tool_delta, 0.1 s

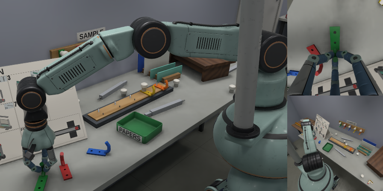R -283 628 703, 0 100 1, -89 0 45, 7, tips 0 -11 146, 10 6 147, -10 6 146. Base. Camera 662, 2 47 88, 100 -4 0

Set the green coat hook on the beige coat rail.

R500501490500500500493t500510494i486492491m515492491 B500500500
